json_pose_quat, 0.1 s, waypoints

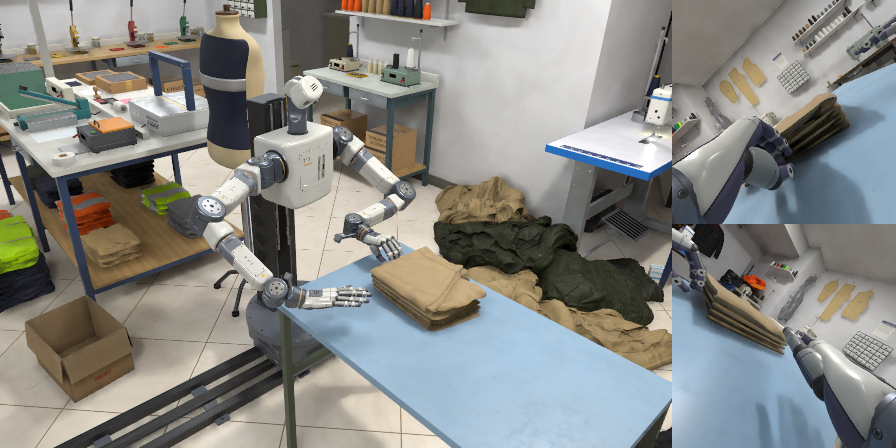R 602 -406 744, 47 39 -79, 61 51 61, 30, tips 56 104 75, 27 144 97, 4 154 102, -17 142 101, -40 124 84. L 553 -89 747, 69 -13 -71, -70 12 -71, 6, tips 15 -34 124, 21 -60 125, 4 -50 122, -13 -65 122, -36 -56 109. Base. Camera 1409 -1430 1725, -56 69 -46, 77 63 0
{"right": {"position": [0.602, -0.406, 0.744], "rotation": [0.140, 0.402, 0.856, 0.293], "gripper": 0.030, "thumb": [0.056, 0.104, 0.075], "index": [0.027, 0.144, 0.097], "middle": [0.004, 0.154, 0.102], "ring": [-0.017, 0.142, 0.101], "little": [-0.040, 0.124, 0.084]}, "left": {"position": [0.553, -0.089, 0.747], "rotation": [0.243, -0.593, 0.708, -0.295], "gripper": 0.006, "thumb": [0.015, -0.034, 0.124], "index": [0.021, -0.060, 0.125], "middle": [0.004, -0.050, 0.122], "ring": [-0.013, -0.065, 0.122], "little": [-0.036, -0.056, 0.109]}, "base": [0.000, 0.000, 0.000]}

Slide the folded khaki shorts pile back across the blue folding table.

{"right": {"thumb": [0.057, 0.103, 0.075], "index": [0.027, 0.143, 0.098], "middle": [0.004, 0.153, 0.102], "ring": [-0.018, 0.145, 0.097]}, "left": {"position": [0.585, -0.094, 0.748], "rotation": [0.242, -0.589, 0.712, -0.297], "gripper": 0.005, "index": [0.022, -0.060, 0.126], "ring": [-0.012, -0.066, 0.121], "little": [-0.037, -0.055, 0.109]}}
